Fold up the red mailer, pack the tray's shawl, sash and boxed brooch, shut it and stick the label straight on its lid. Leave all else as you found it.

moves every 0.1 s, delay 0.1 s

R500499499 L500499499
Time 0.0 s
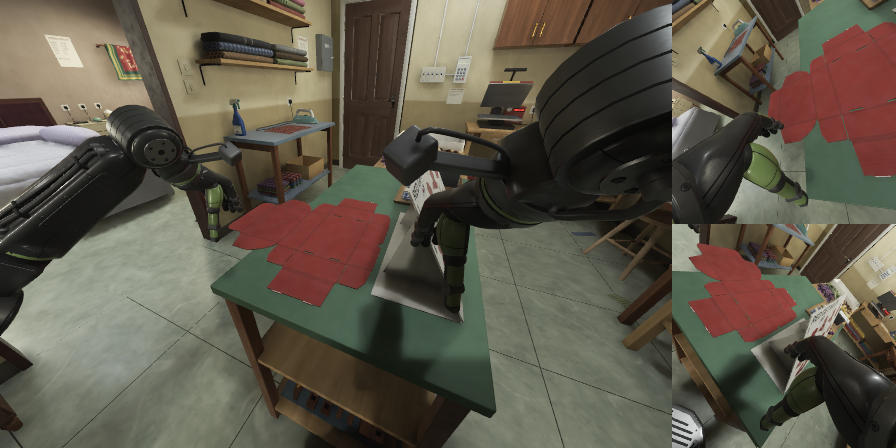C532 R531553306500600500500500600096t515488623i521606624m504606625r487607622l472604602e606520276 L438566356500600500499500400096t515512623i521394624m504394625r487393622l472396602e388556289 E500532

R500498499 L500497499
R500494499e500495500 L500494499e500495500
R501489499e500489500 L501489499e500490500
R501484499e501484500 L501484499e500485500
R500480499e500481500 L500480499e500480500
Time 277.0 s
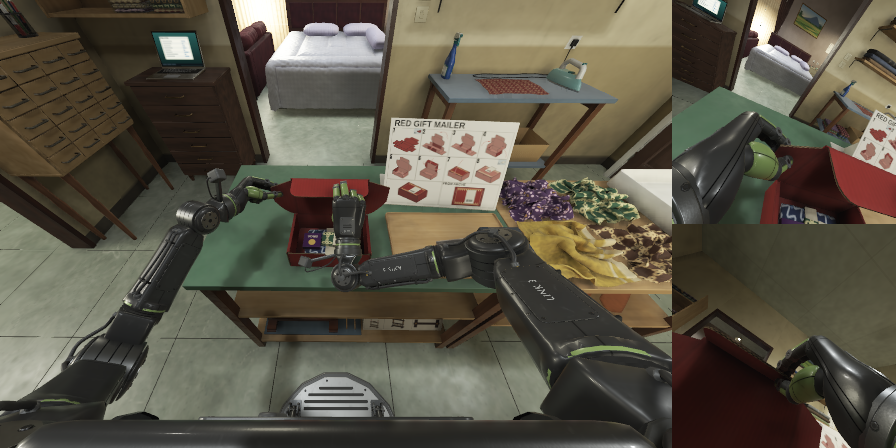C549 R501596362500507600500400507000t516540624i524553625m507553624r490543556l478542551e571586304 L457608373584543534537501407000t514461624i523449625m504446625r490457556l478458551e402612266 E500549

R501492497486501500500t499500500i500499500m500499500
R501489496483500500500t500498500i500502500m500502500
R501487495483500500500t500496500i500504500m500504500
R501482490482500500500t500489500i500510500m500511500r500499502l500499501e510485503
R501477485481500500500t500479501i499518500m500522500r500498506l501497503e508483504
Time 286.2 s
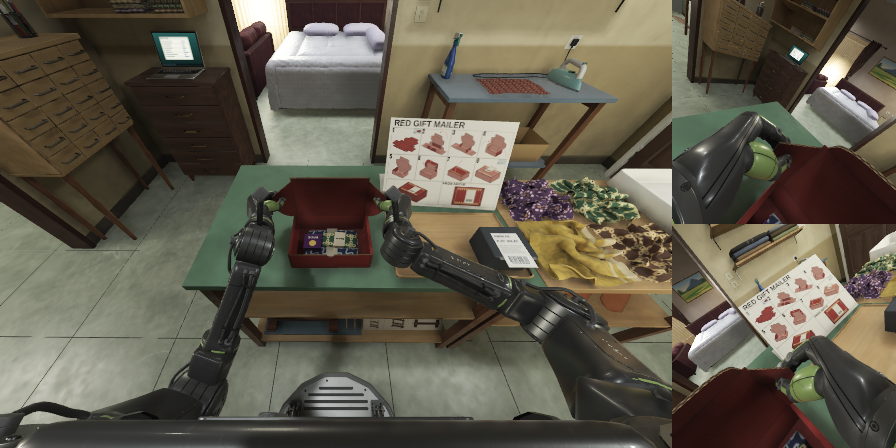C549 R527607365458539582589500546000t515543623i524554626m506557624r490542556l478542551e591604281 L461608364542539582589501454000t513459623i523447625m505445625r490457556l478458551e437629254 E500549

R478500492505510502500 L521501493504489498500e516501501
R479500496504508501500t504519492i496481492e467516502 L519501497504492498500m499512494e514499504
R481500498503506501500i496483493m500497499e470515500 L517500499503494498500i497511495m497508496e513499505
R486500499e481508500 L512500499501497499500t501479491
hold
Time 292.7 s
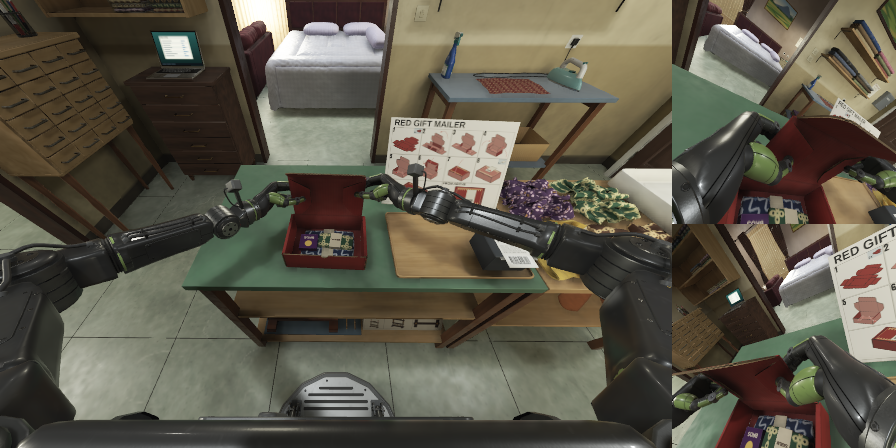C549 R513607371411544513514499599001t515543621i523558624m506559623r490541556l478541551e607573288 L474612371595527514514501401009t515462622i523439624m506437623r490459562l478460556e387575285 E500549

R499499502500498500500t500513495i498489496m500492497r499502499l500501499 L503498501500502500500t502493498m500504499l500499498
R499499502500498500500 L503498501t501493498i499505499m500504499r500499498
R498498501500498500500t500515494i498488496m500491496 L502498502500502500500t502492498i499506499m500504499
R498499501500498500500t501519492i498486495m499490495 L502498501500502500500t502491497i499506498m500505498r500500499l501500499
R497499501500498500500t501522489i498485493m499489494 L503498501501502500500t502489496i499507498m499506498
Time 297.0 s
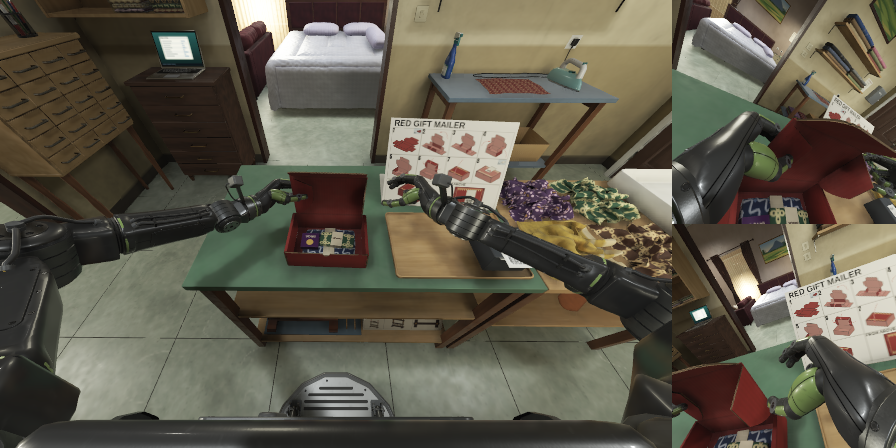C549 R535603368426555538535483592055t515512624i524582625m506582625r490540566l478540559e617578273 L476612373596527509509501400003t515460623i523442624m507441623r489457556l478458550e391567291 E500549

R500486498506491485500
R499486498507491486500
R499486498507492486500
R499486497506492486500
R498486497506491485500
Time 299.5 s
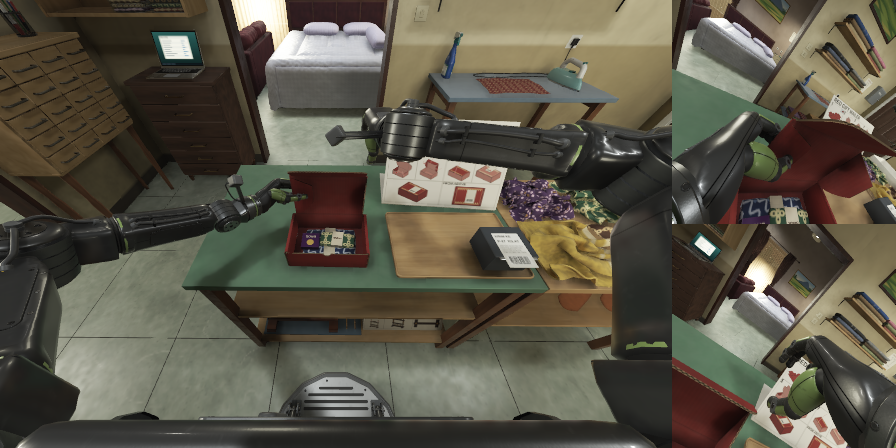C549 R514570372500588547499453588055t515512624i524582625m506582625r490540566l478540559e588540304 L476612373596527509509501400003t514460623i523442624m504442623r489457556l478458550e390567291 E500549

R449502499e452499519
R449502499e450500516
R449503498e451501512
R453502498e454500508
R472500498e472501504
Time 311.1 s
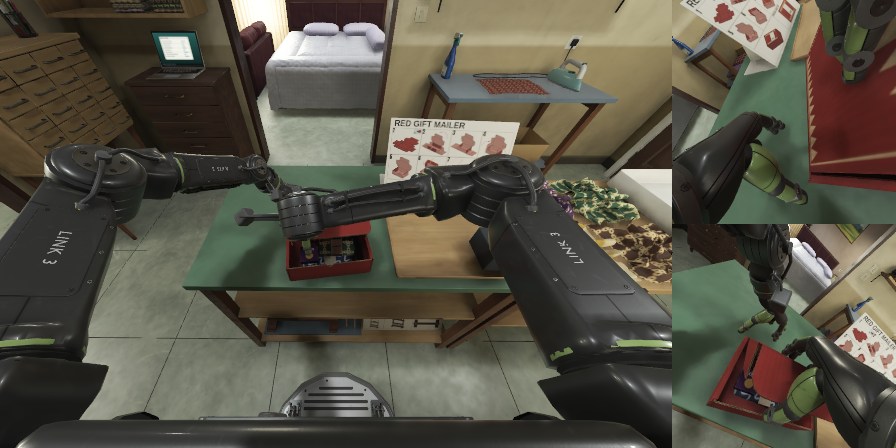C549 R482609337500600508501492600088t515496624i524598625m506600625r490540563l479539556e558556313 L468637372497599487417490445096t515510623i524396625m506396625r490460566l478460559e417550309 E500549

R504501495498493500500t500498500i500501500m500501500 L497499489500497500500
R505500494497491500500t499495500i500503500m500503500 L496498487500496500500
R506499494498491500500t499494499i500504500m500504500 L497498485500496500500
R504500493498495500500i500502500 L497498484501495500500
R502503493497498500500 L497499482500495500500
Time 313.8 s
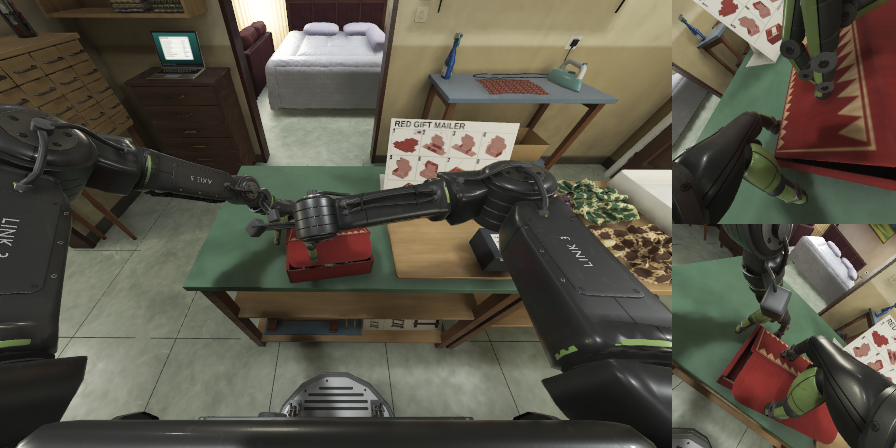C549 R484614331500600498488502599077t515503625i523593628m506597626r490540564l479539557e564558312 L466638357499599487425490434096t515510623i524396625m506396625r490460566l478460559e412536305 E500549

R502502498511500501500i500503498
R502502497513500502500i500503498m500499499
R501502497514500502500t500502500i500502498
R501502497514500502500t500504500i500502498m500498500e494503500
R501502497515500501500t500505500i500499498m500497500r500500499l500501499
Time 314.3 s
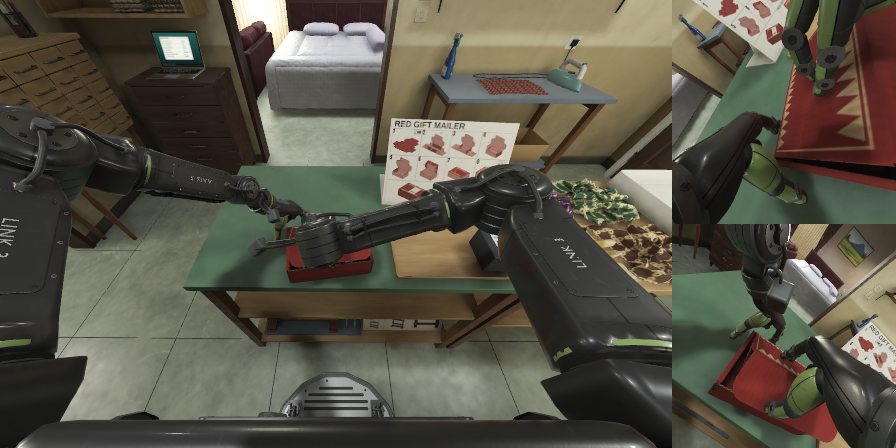C549 R484615332498598519488481597074t515505625i523593628m506596625r490541563l479539557e563560312 L466638357499599487425490434096t515510623i524396625m506396625r490460566l478460559e412536305 E500549

R501501498513500501500t500508500i500497499m500495500
R501500499t500509500i500495500m500494500
Rt500511499i500494500m500494500r500500499l500500499
R501499499t500511499i500493500m500493500
Rt500511498i500493499m500493499
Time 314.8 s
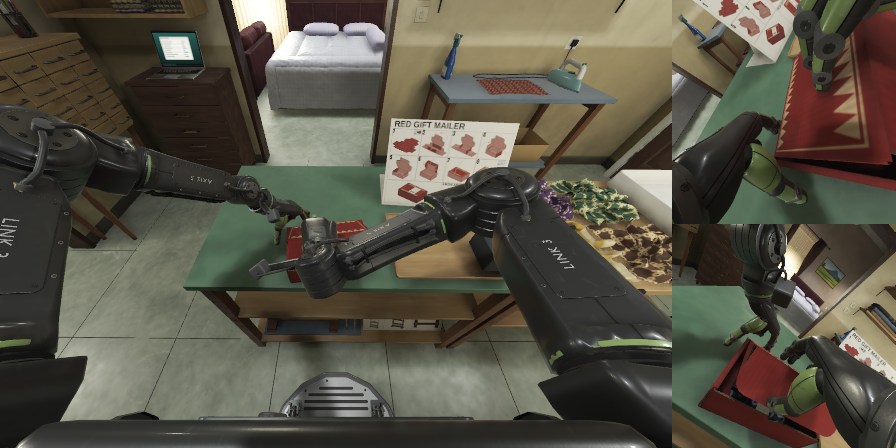C549 R484615332496595532489467594058t516514625i523587626m506588625r490541562l478540556e561561312 L466638357499599487425490434096t515510623i524396625m506396625r490460566l478460559e412536305 E500549

Rt500504499i500494499m500496499
Rt500503500i500494500m500496500
Rt500504500i500494500m500495500r500500501l501500501 L501498499
Ri500495500m500496500 L502498499
Rt500506500
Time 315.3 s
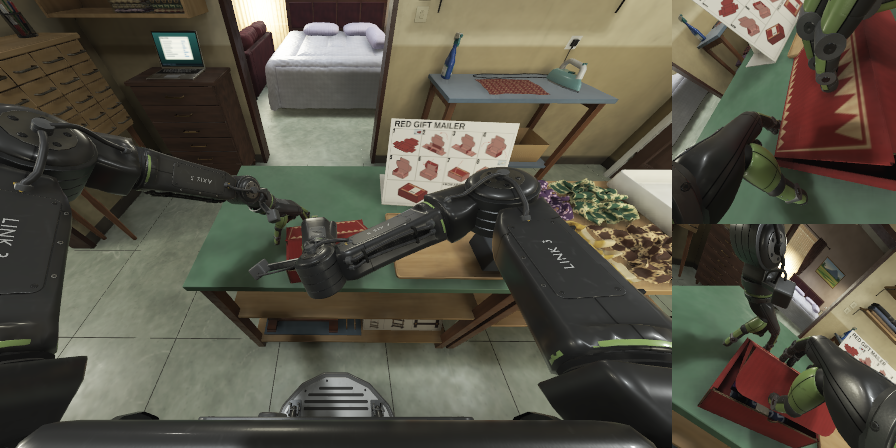C549 R484615332496595532489467594051t515517624i523583626m506583625r490541562l479540556e561561312 L466637357499599487425490434096t515510623i524396625m506396625r490460566l478460559e412536305 E500549

R501500499501500500500i500496500m500497500
R501500499503500501500t501506499
R501500499505500501500t501507499i500495500m500497500
R502500499507500501500
R502500499509500501500m500496499
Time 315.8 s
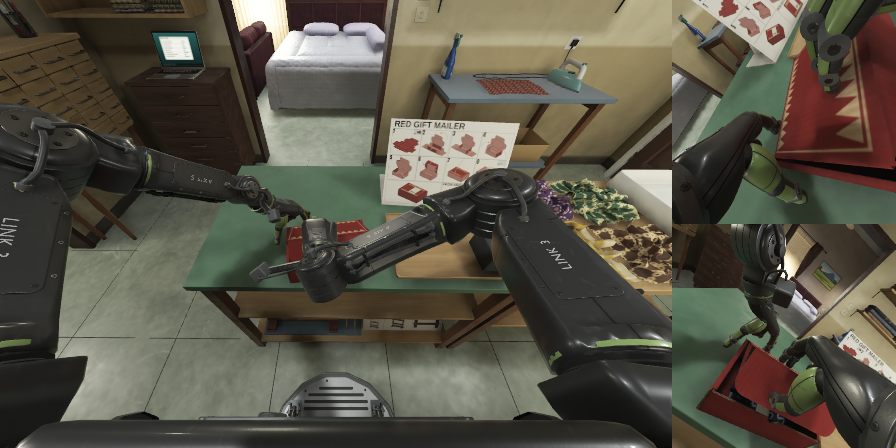C549 R484615332496593537489463592048t516519624i524581626m506582625r490541562l479540556e561562312 L466637357499599487425490434096t515510623i524396625m506396625r490460566l478460559e412536305 E500549

R502501498512500501500
R501501498515500502500
R501502498517500502500t500506499i500496499
R501502498517500502500t499506499i500496499m500497500e490514498
R500501499516500502500m500497500e495521496
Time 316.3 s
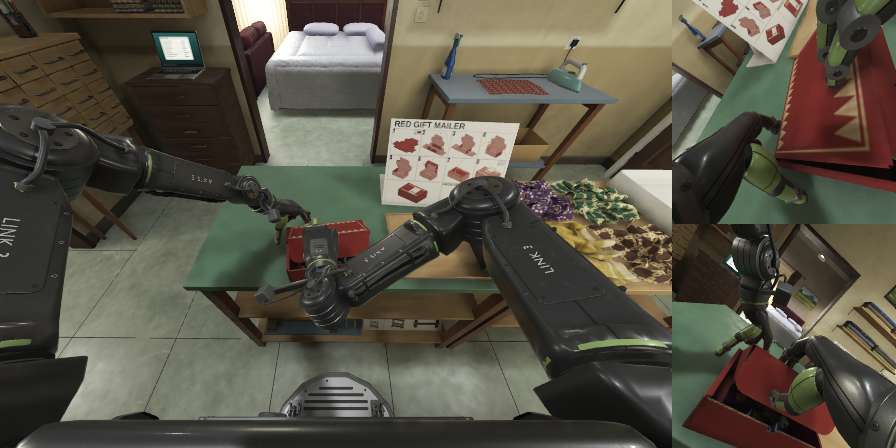C549 R484616332493581559490441580043t516521624i524578625m506579625r490541562l479540556e556567312 L466637357499599487425490434096t515510623i524396625m506396625r490460566l478460559e412536305 E500549

R500501499514500502500t499506499i500496500m500497500e498523495
R500502499513500501500t500507499i500495500m500496500e498523494
R500502500512500501500t501508499m500496499e499520494
R500503502510500501500t501509499i499494500m500495499r500500499
R500503502507500501500t501511498i499494499m500494499l500500499e501512496
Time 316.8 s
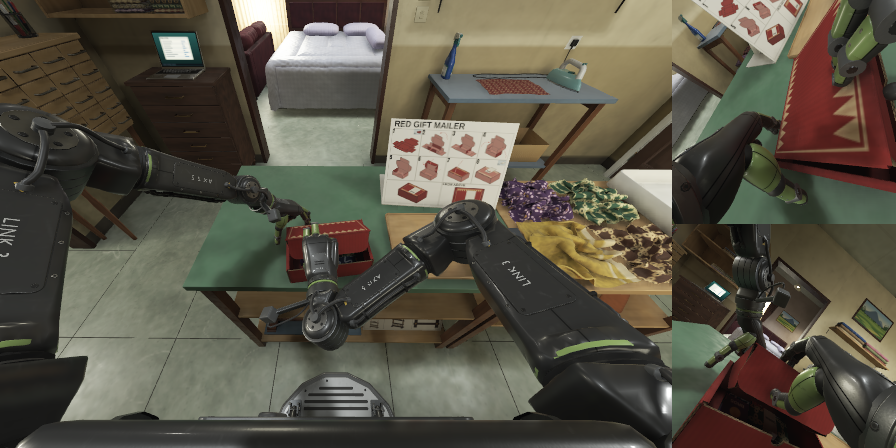C549 R484616332491564576493423564038t515523624i524576625m506577625r490541562l479540556e555578309 L466637357499599487425490434096t515510623i523396625m506396625r490460566l478460559e412536305 E500549

R500502501t501512498i499493499m500494499
Rt501514497i500492499m500493499r499500498l500500499
Rt501515497i500492499r499501498l500501498
Rt501517496i500491498m500492498r500501498 Li502502500
Rt501517496i499491498m500492498r500501498l500501498 Li502502501
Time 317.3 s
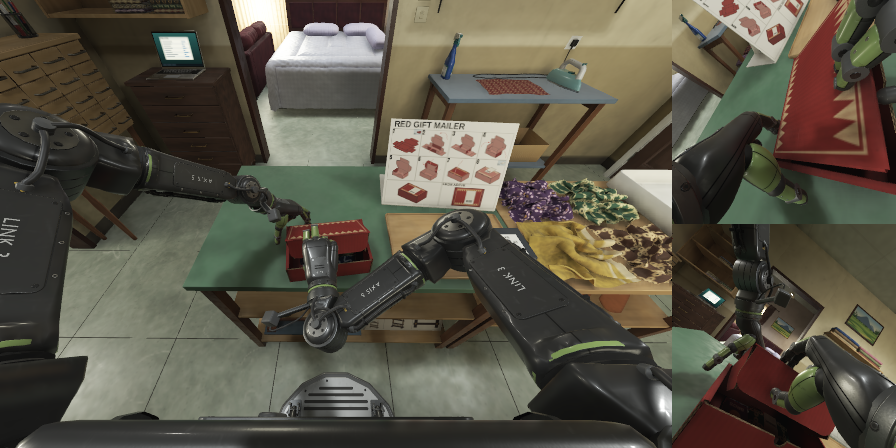C549 R483617333491561578493421561035t515524624i524574625m506574625r490541560l479541554e555580308 L466637357499599487426490434096t515510623i523395624m506396625r490460566l478460559e412536305 E500549

R502503500503500500500t501512498i499494499m500495499r500501497l500501498
R502509496509500501500t501508499i500496500m500497499e499517493 Li503502501
R502513493512500501500t500505499i500497500m500498499l500500498e498526489 Li503504501
R502513494510500501500t500503500i500498500m500499500l501500500e499523490
R502510495507500501500t500502500i500499500r500500501l501499501e500516492 L501499497i502504501
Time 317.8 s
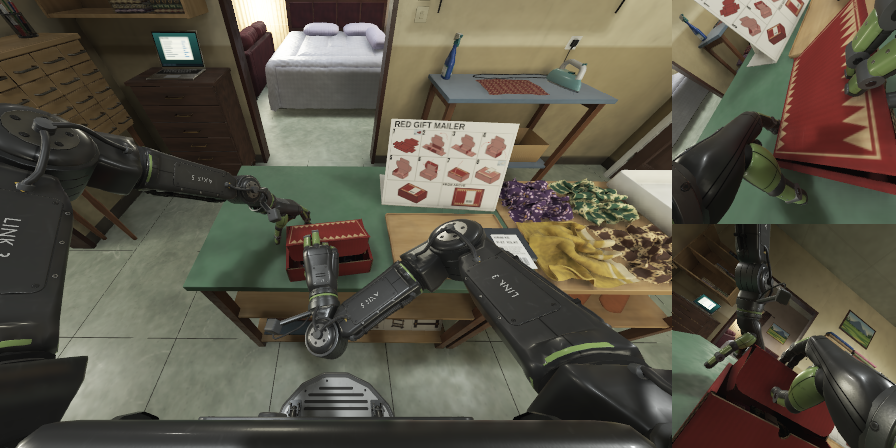C549 R484621331490552585494415552032t515526624i524573626m506573625r490542557l478542552e555588305 L466637357499599487426490434096t515510623i524396625m506396625r490460566l478460559e412536305 E500549

R501508496505500501500t500501500m501500500r500499503l501499502e501513493
R501507497504500500500r500499503l500499503e501511494
R501504498t500499500i500499500r500499503l500499503
Rr500499503l500499503
Rm499500500r500499503 Li502504501
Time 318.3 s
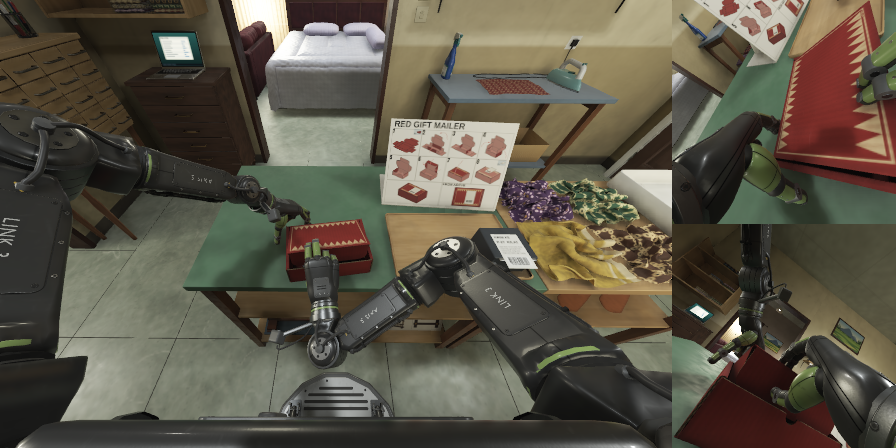C549 R484624329490546588494411546034t515525624i524574626m507574625r490541561l478540555e555592302 L466637357499599487426490434096t515510623i524397625m506396625r490460566l478460559e412536305 E500549

Rl501500502 Li501505501
Rr500500502 Li501506501
Li501507502
Rl500500501
Li501507502
Ri500500499 Li501507501
Rr500500501 Li501507501
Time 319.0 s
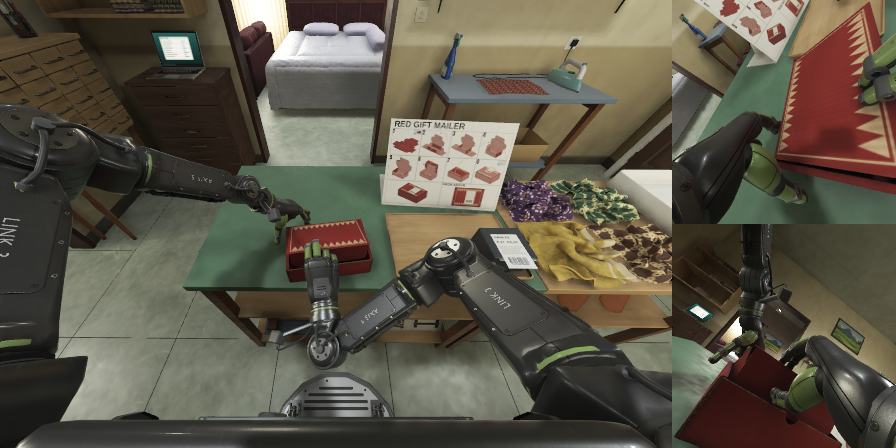C549 R484624329490546588494411546034t515524624i524573626m506574625r490541564l479540558e555592302 L466637357499599487426491434096t515510623i523401626m506396625r490460566l478460559e412536305 E500549

Li501507501
Ri500499500 Li501508502
Rt500502499i500498500m500499499r500500499l500500499 Li501508502
Rt500503499r500500497l500500498 Li501508502
Rt500504499 Li501505500
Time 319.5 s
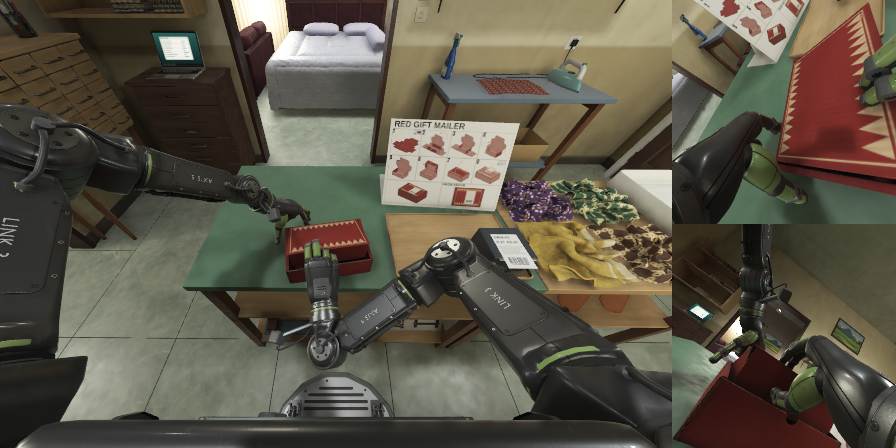C549 R484624329490546588494411546034t515524624i524573625m506574625r490540564l478540557e555592302 L466637358499599488426491434095t515511623i523406627m506396625r490460566l478460559e412536305 E500549

Rt500506499i499497500m500498500r500500497l501500498 Li501503500
Rr500500497l501501498 Li501502500
Rt501507499m500497500l500501498
Rt501508499i500496499r500501498l500500498
Rt501507499r500501498l500500498
Rt501505500i500497500l500501498
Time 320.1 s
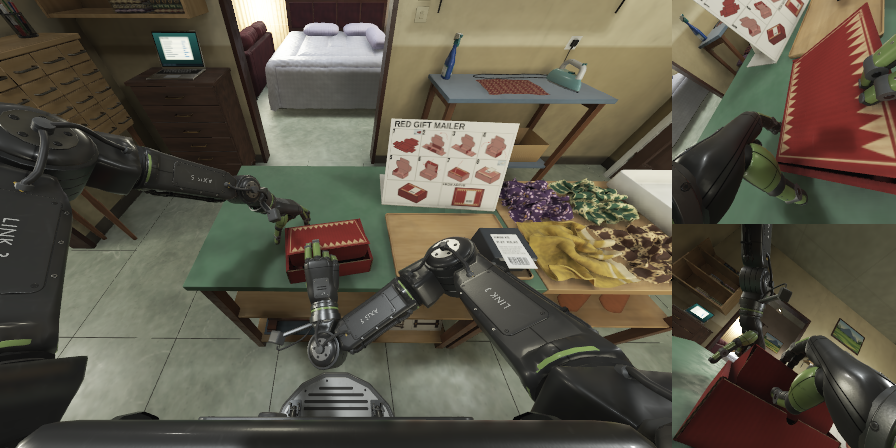C549 R484624329490546588494411546033t515525624i524573625m506573625r490541559l479540553e555592303 L466637357499599488426491434095t515511623i523405627m506396625r490460566l478460559e412536305 E500549

Rt500503500i500498500m500499500r499501499l500501499
Rt500502500i500499500r499501500l500500501
Rm501500500r500500502
Rt500501500r500499503l501499502 Li501504501
Ri499500500m500501500r500499503l501499502
Rl501499502
Ri500501500r500500502l500500502
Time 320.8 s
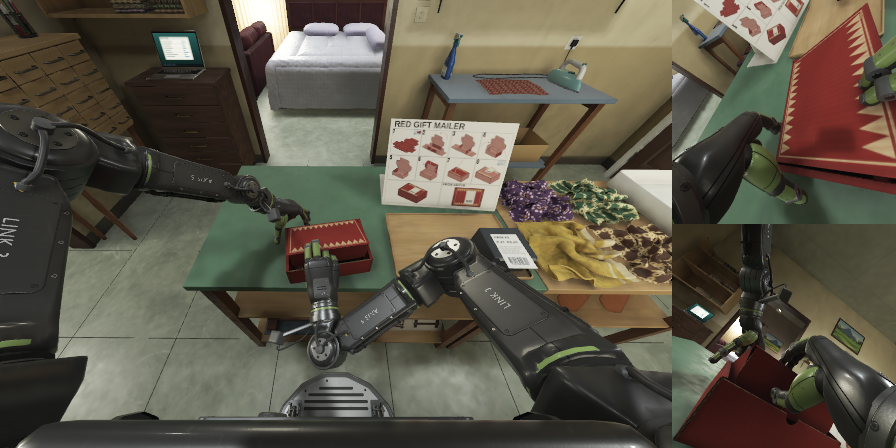C549 R484624329490547588494411546034t515525624i523573625m506574625r490541562l479540555e555592303 L466637357499599488426491434095t515511623i523405627m506396625r490460566l478460559e412536305 E500549

Rt500500499i501500500r500500502l500500502
hold
Rr500500501 Li501503500
Rt500503500i500498500m500498500
Rt501507499i499496499m500497499r500500498l500500499
Rr500500497l500500498 Li501504501
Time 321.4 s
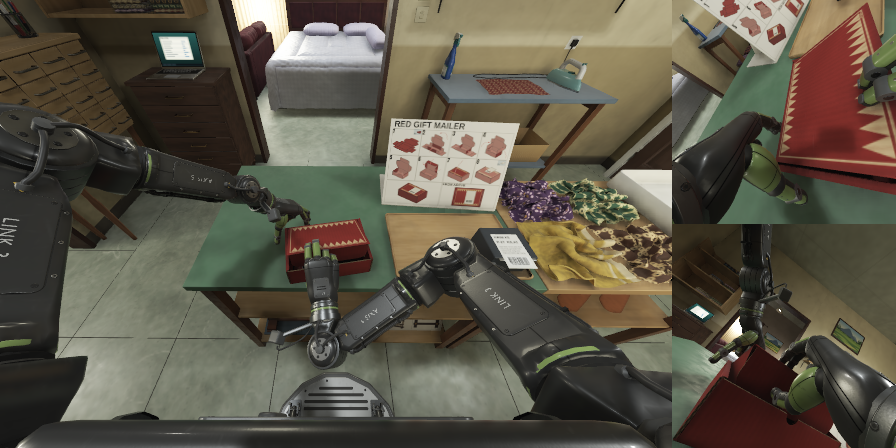C549 R484624329490546588494411546033t515525624i524573625m506573625r490541563l478540557e555592302 L466637357499599488426491434095t515511623i523405627m506396625r490460566l478460559e412536305 E500549

hold
Ri500497500r500501497l501501498
Rl501501498
Rr500501498 Li501503501
Rt500506499r500501498l500501498
Rt500505500 Li501502500
Ri500498500m500499500 Li501501500
Rt500504500r500499501l500499501
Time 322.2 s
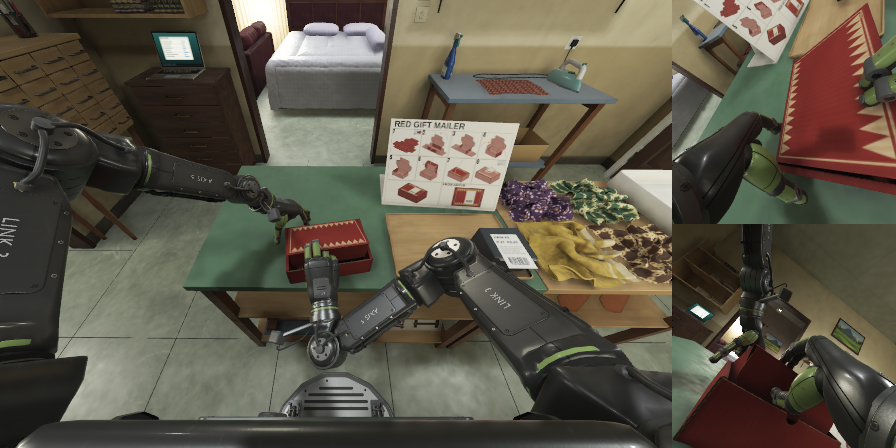C549 R484624329490547588494412546033t515525624i524573626m506574625r490542558l478541553e555592303 L466637357499599488426491434095t515511623i523404627m506396625r490460566l478460559e412536305 E500549

Rt500503500i500499500
Rt500501500m501500500r500499502l501499502
Ri500499500r500500503l501499502
Rr500500503l501499502 Li502501500
Rt500500499m499500500l500500502
Ri500500499r500499502l500500502
Li501502500
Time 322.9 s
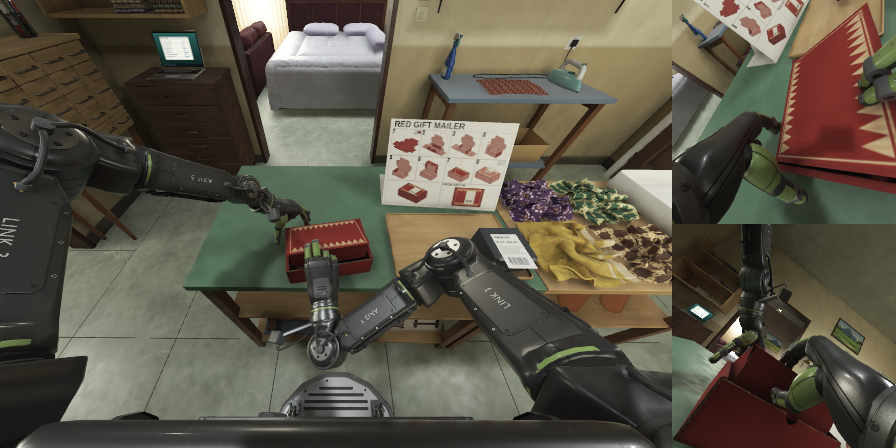C549 R484624329490547588494411546034t515524624i524573626m506574625r490541562l479540556e555592303 L466637357499599487426491434095t515511623i523404627m506396625r490460566l478460559e412536305 E500549

Rt500502500r500499502 Li501503501
Rt501506499i500497500m500498499r499500500 Li501503501
Rt501507499m500497499r500501498l500500498 Li501504501
Li501501500
Ri499497500r500501497
Rl500501498 Li501501500
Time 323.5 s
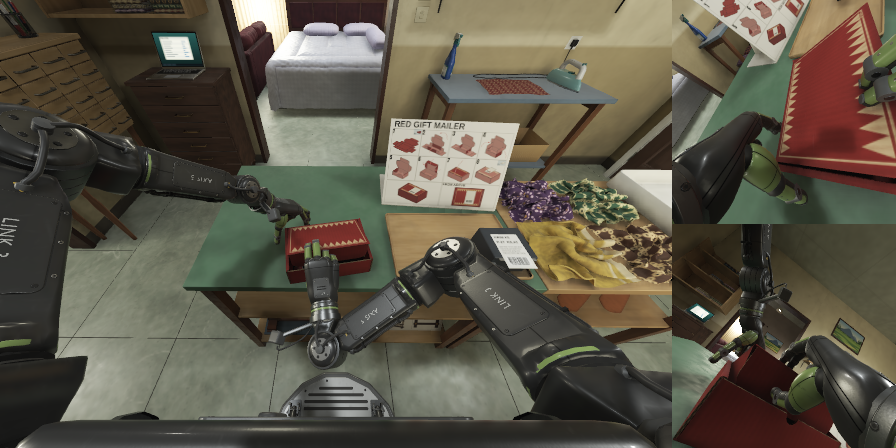C549 R484624329490547588494411546033t515525624i524573625m506573625r490541561l478540555e555592302 L466637357499599487426491434095t515511623i523404627m506396625r490460566l478460559e412536305 E500549

Rr500501498 Li501501500
Li501501500
Rt501505500m500498500r500500498l501500499
Rt500504500m500499500
hold
Rt500503500i500499500r500500501l500500501 Li501502500
Rt500502500m501500500r500500502 Li501503501
R501499501499500500500t500501500r500500503l500500502
R502499499493500500500m500501500r500499503l500499502e511505497 Li501504501
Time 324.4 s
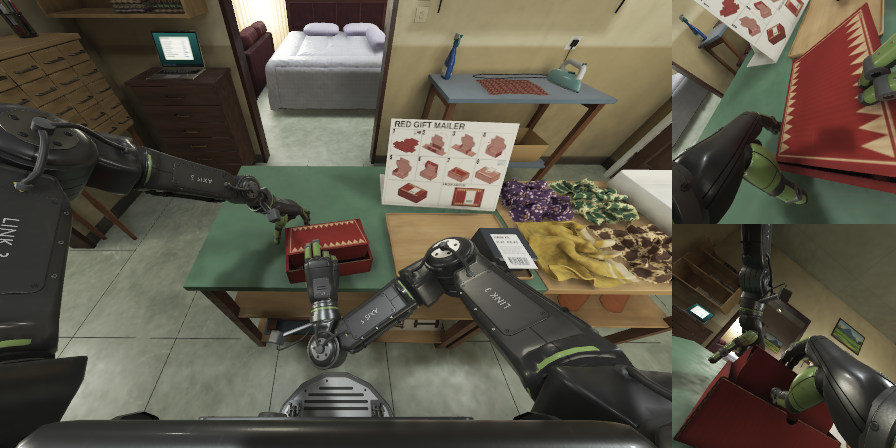C549 R484624329490547588494412546033t515525624i524573626m506574625r490542560l479540554e555592303 L466637357499599487426491434095t515511623i523404627m506396625r490460566l478460559e412536305 E500549

R502499497485500499500i500500499l500499502e520510493
R502499496481500498500t501500500r500499502l501499502e522514489 Li501505501
R501498496481500497500i500499500e519514488 Li501505501
R501498497483500498500t501502499i500498500m500498499e513513489
R501498498484500498500t500505499i500497500m500497499e509510492 Li501502500
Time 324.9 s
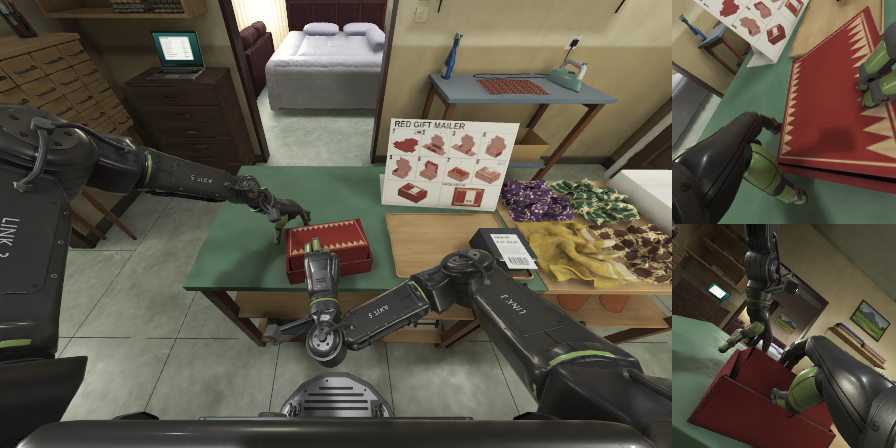C549 R484624327492570571492429570035t515524624i524574625m506575625r490540563l479539557e564599297 L466637357499599487426491434094t515511623i523407627m506396625r490460566l478460559e412536305 E500549

R501499498484500498500t500497500i500497500m500497500r500500502l500500502
R501499498484500498500m500497501
R500499498m500497501r500500502
R500500498497500500500i500498500l500500501 Li500501500
hold
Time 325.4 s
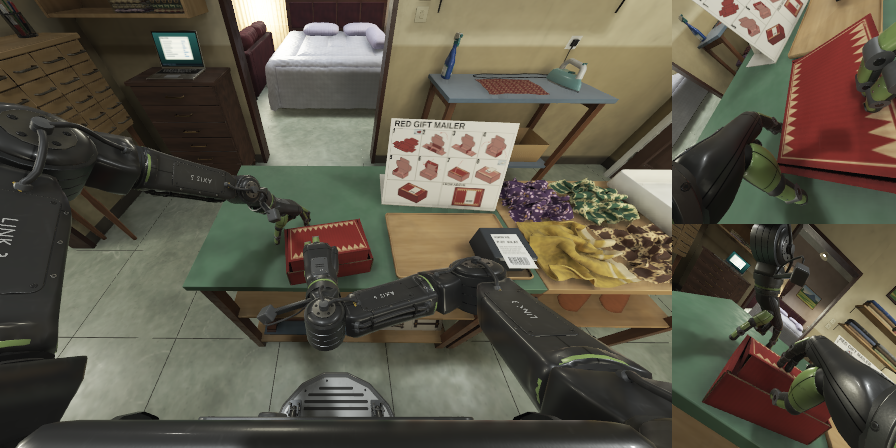C549 R484624326494585553490447584035t515522624i524572625m506572626r490540565l479539559e565600296 L466637357499599487425490434094t515511623i524408627m506396625r490460566l478460559e412536305 E500549

R501499499i499500500 Li499500500
Ri500501500
Rm500498499
Rm500498499 Li500494499
Li501491498
Li501491498
Li501494499
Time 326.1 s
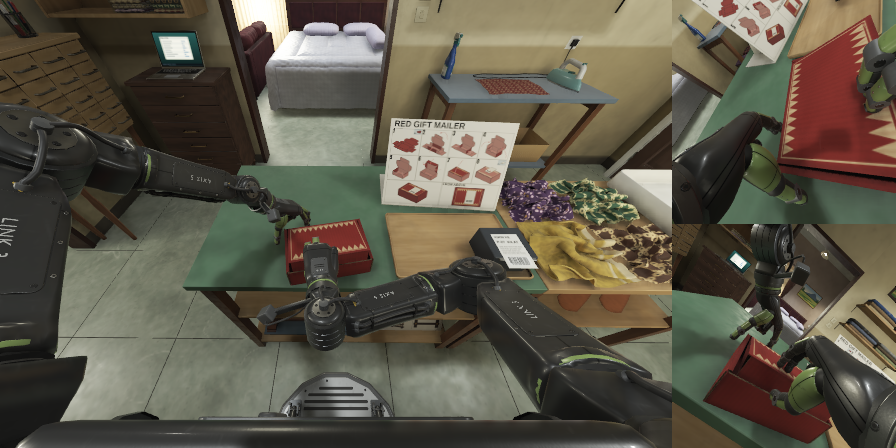C549 R484625326494585552490447584035t515522624i524572625m506572625r490540566l479539559e565600297 L466637357499599487425490434096t515511623i523400626m506396625r490460566l478460559e412536305 E500549

hold
Li500499500
R500500498499500500500
R500501498496500500500m500499499
R500503497494500500500
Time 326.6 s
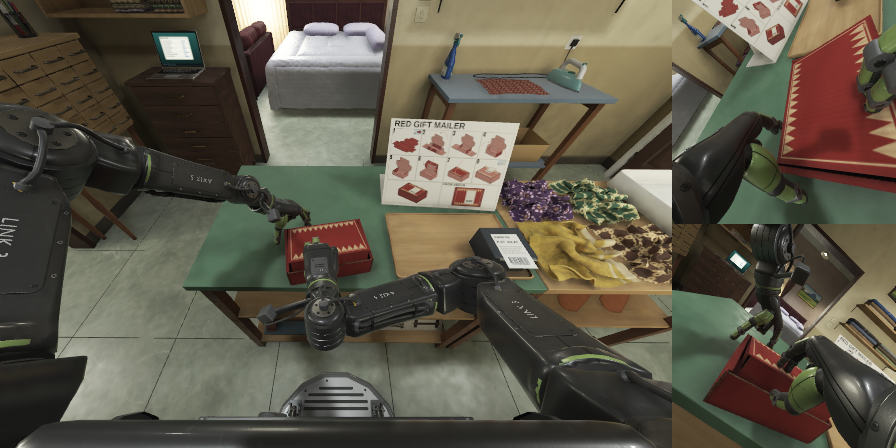C549 R484625326494586551490448585035t515522624i524572625m506572625r490540566l479539559e565600296 L466637357499599487425490434096t515510623i524396625m506396625r490460566l478460559e412536305 E500549

R501503497494500499500
R501504497495500499500
R501504499497500500500
R501504500
R501504500m500498500
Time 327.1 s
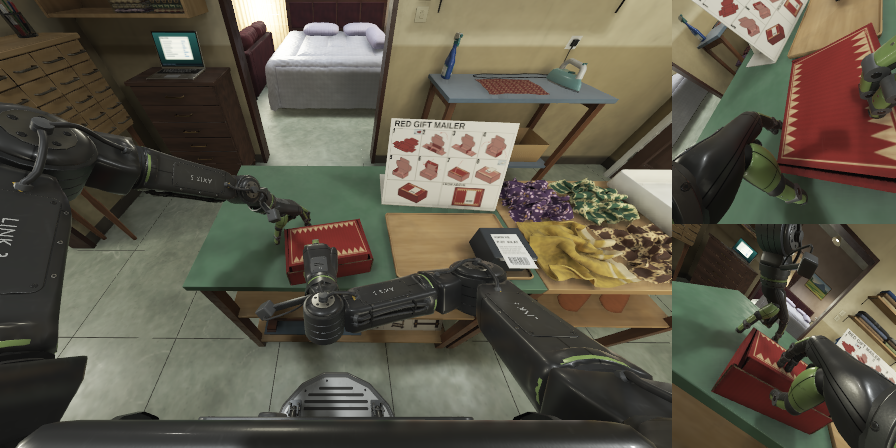C549 R484627325495590544489456589035t515522624i524572625m506572625r490540566l479539559e566600296 L466637357499599487425490434096t515510623i524396625m506396625r490460566l478460559e412536305 E500549

R501504500
R501504500
R501506500m500500501
R501510501501500500500
R501513501m500501501
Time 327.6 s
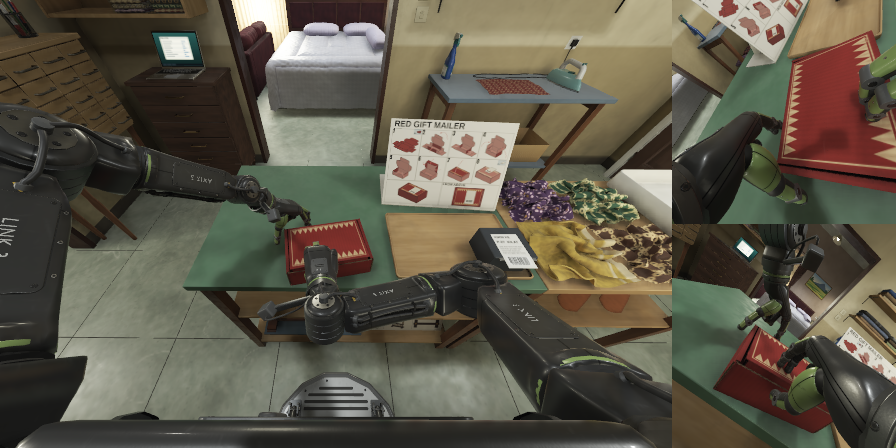C549 R484630326495590544489456589034t515522624i524572625m506570625r490540566l479539559e566602295 L466637357499599487425490434096t515510623i524396625m506396625r490460566l478460559e412536305 E500549

R501511500501500500500e501501499
R500508499m500502501
hold
hold
hold
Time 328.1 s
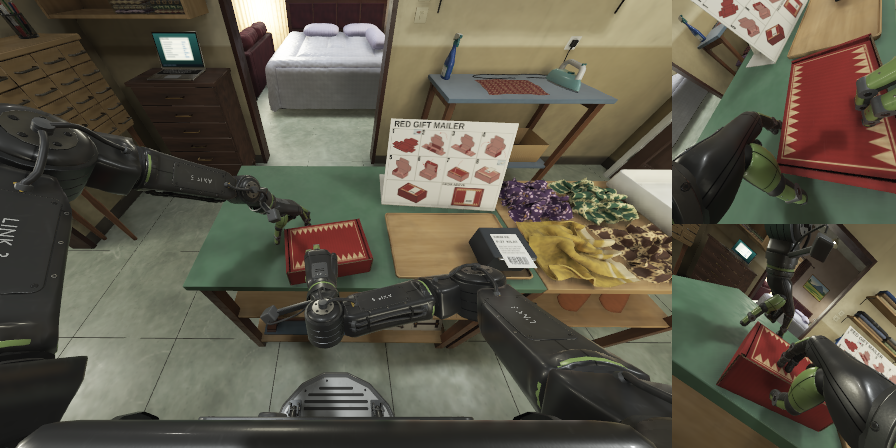C549 R484633326495588546490453588035t515522624i524572625m506572624r490540566l479539559e566602295 L466637357498599487425490434096t515510623i524396625m506396625r490460566l478460559e412536306 E500549

hold
R501502500t500503500i500496500m501498502 L497490500500498500500t500495501i500503500m500504500
R501499500t500504500i500498500m500500501 L493482500500497500500t500484501i500512500m500513500
R500496500t501514497i499493499m500494499r500500498l500500498 L492478500501496500500i500512500m500513500
R500493500t502523493i499488497m499489496r500500497l501500497 L492477499501496500500t500488500i500512500m500512500
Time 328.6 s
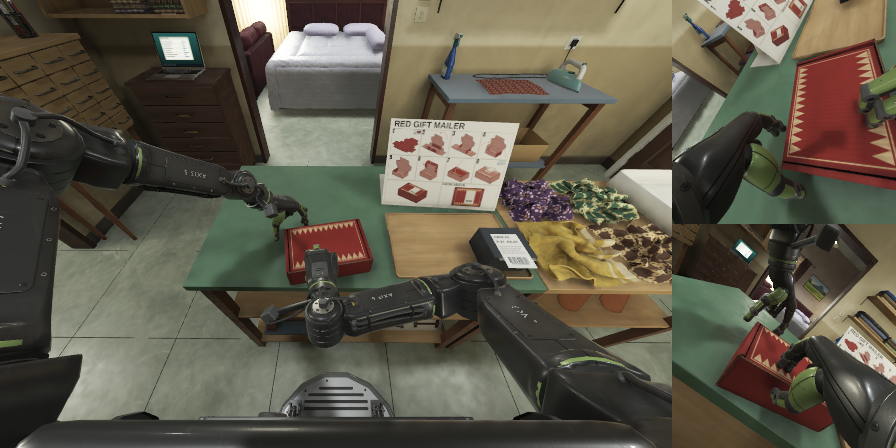C549 R484633326495589545489454588027t515527624i524569625m506570625r490540565l479539559e566602295 L463632357499599488428491431075t515497625i524407625m506407625r490460566l478460559e411531303 E500549

R500490499t502521493m499489496 L489471497t500497500i500503500m500503500e486484487
R501489498t499490503i501504501m500503502r500500502l500500502 L484465495501500500500t500484499i499509500m500509499r500499498l500500499e479484482
R501490497r500500502l500500502 L481462494502500500500t500495500i500502500m500502500r500499500l500501500e479483480
R502488498 L482464494t501484499i500508500m500507500r500500498l501500499e481485480
R510479499t499494501r500500501l500500501 L489477496501500501500t500506500i501500500m500500501r500500501l501500501e488493488
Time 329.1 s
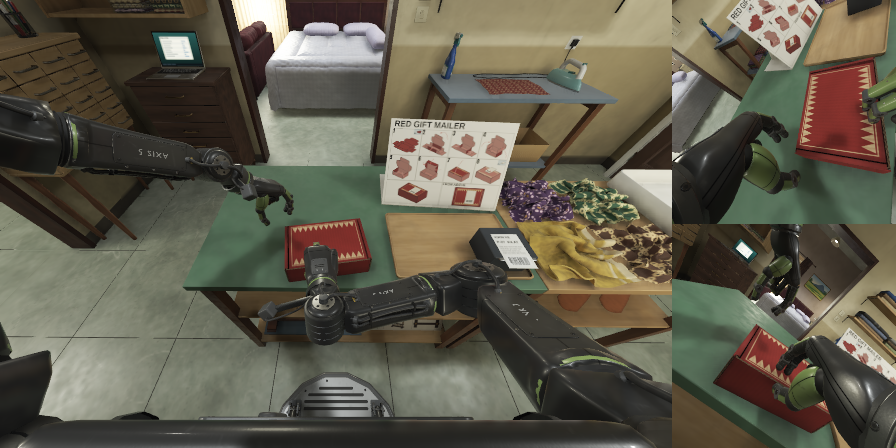C549 R485628326495589545489455588026t515527625i524568625m506568625r491540565l479539559e566600296 L455614356499600490429493430053t515484624i524416625m506416625r490460565l479461559e401521293 E500549

R518471500t500499500 Le496499497
R515478501 Li500498500l500500501
hold
Lt500501500
R500499498
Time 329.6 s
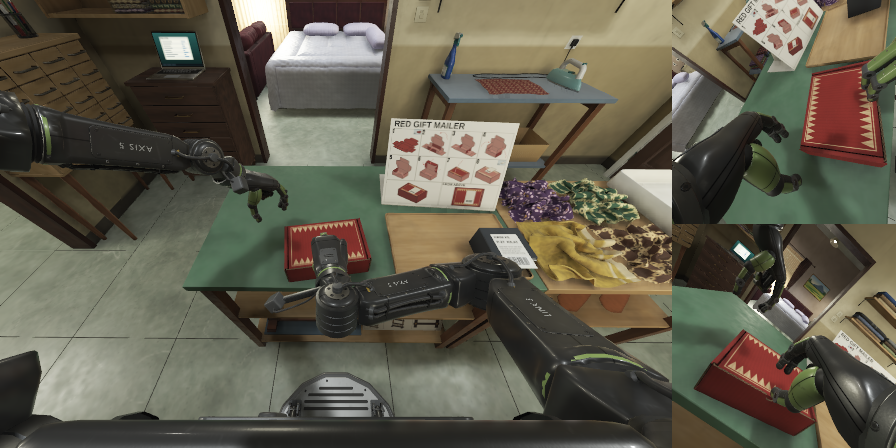C549 R489620326495589545489455589028t515525625i524568625m506569626r491540566l479539560e570597297 L454613356499600491429492430060t515491624i524416625m506416626r490460566l479461560e400521292 E500549

hold
R501499499
hold
R502499500
hold
hold
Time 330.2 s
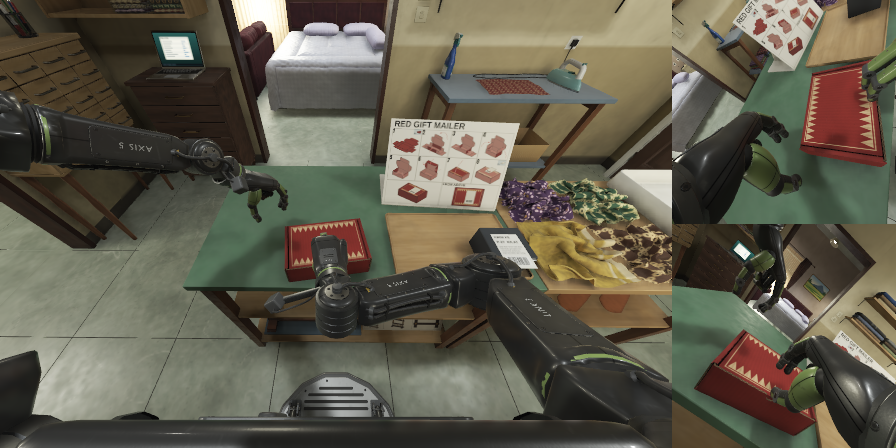C549 R490620326495589545489455589028t515525625i524568625m506569626r491540566l479539560e570597297 L454613356499600491429493430060t515491624i524416625m506416626r490460566l479461560e400521292 E500549

hold
B496498501
B486492504
L501498497500500500500 B472483509
B462477512
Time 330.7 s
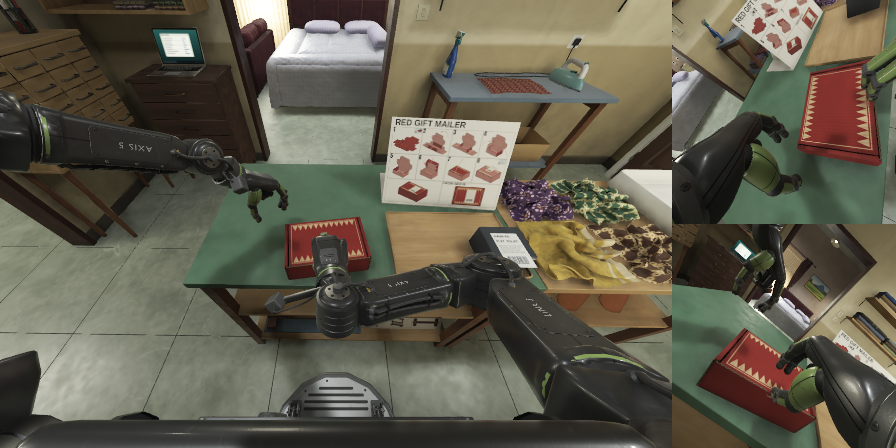C549 R491620325495589544489455589028t515525625i524568625m506569626r491540566l479539560e572597294 L455613354499599490429492430060t515491624i524416625m506416626r490460566l479461560e402520289 E500549

B457474513
B460476512
R499501503 B469481510
B484490506
L497504507
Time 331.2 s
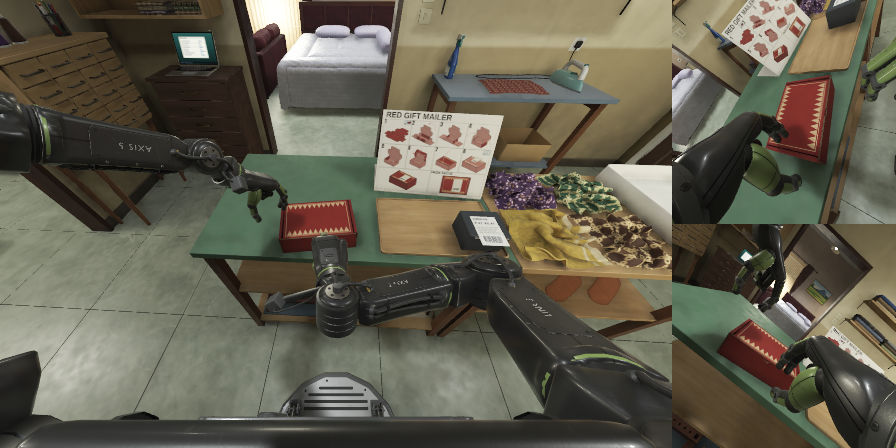C548 R489619328494589546490454588028t515525625i524568625m506569626r491540566l479539560e569597301 L453612357498600491429493430060t515491624i524416625m506416626r490460566l479461560e398522296 E500549

hold
hold
hold
hold
hold
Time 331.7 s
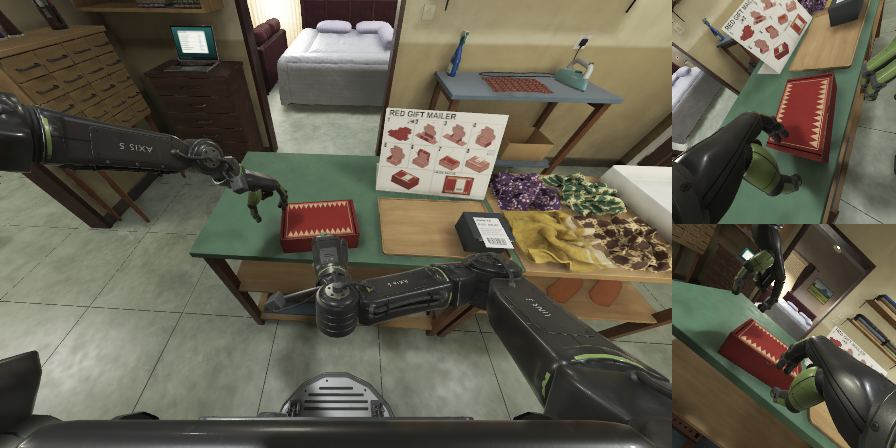C549 R490620326495589545489455589028t515525625i524568625m506569626r491540566l479539560e571597297 L454613356499600490429493430060t515491624i524416625m506416626r490460566l479461560e400521292 E500549

hold
hold
hold
R504499499
R522497498502501500500
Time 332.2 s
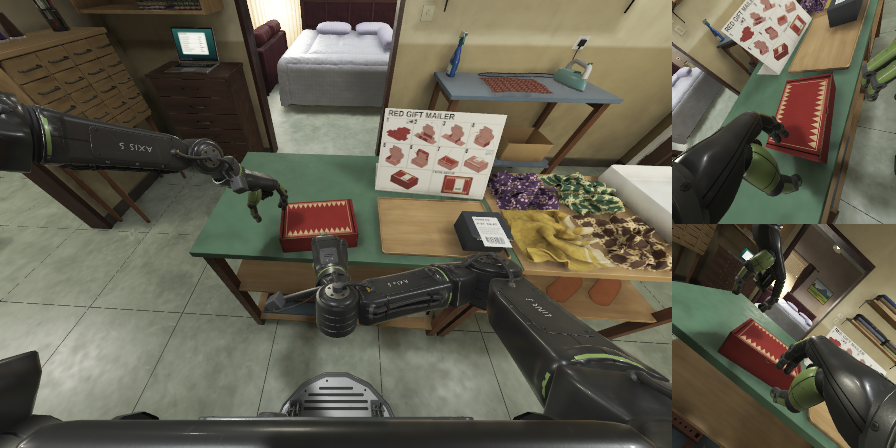C549 R490620326495589545489455589028t515525625i524568625m506569626r491540566l479539560e571597297 L454613356499600490429492430060t515491624i524416625m506416626r490460566l479461560e400521292 E500549

R542496498504502500500
R553496499505502500500e551489485
R553497499505502501500e552485482
R552497500505503501500e551483478
R551496499505503500500e550482473
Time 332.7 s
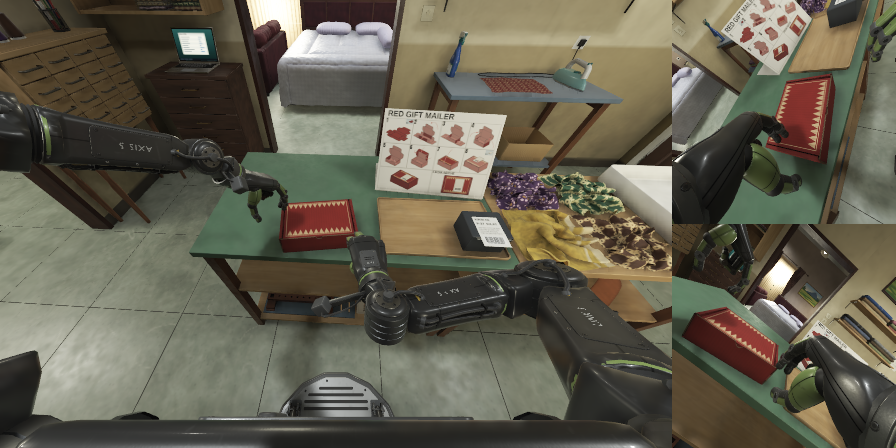C549 R515619327496585553493447585028t515525625i524568625m506569626r491540566l479539560e596591288 L454613356499600490429492430060t515491624i524416625m506416626r490460566l479461560e400521292 E500549

R551496499505502500500e549479468
R552497499505502500500e547477463
R552496499505502500500e543474459
R551496499505503500500e538472458
R551496499504503500500e533470456
